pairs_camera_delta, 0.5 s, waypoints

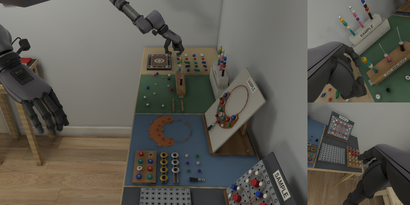R -270 35 684, 1 83 55, 87 26 -42, 96, tips 15 -12 123, 26 105 124, 5 106 125, -16 106 122, -40 102 103. L 114 -264 1533, 5 84 54, -99 -4 15, 13, tips 16 -27 108, 23 -66 110, 5 -43 74, -11 -40 66, -27 -38 59. Base. Camera 777, -1 -83 -55

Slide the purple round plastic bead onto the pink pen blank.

R: position x=+0 y=+0 z=+0 rotation rx=-0.1 ry=+0.0 rz=+0.0 | L: position x=-81 y=+38 z=+82 rotation rx=-0.5 ry=-27.3 rz=-18.2 grip=+1 thumb thumb_x=+0 thumb_y=+1 thumb_z=+0 index index_x=+0 index_y=+0 index_z=+0 middle middle_x=+0 middle_y=+0 middle_z=+0 ring ring_x=+0 ring_y=+0 ring_z=-1 little little_x=+0 little_y=+0 little_z=+0 | base forward=+0 left=+0 turn_left=+0.0
